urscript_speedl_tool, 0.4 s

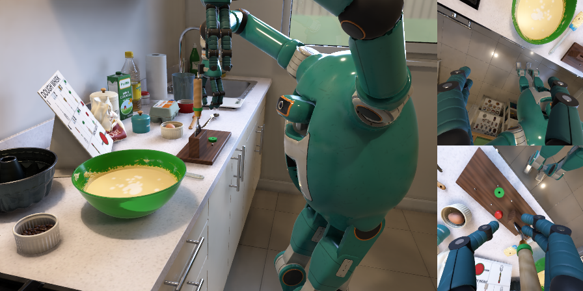R -24 319 1188, -1 100 0, 58 1 -81, 38, tips 0 -28 145, 12 27 146, -12 27 146. L -6 98 706, 0 100 -1, -15 0 99, 126, tips 0 75 145, 12 -74 147, -12 -74 147. Base. Camera 497, 1 37 93, 100 -2 0

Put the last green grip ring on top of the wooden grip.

speedl(in_tool([0.082, -0.067, 0.201, -0.01, 0.00, 1.11]), a=5) # right
rq_move(178) # right
set_thumb([0.000, 0.000, 0.000]) # right
set_index([0.000, 0.000, 0.000]) # right
set_middle([0.000, 0.000, 0.000]) # right
speedl(in_tool([0.000, 0.000, 0.000, 0.00, 0.00, 0.00]), a=5) # left
rq_move(0) # left
set_thumb([0.000, 0.000, 0.000]) # left
set_index([0.000, 0.000, 0.000]) # left
set_middle([0.000, 0.000, 0.000]) # left
set_base([0.000, 0.000, 0.000])
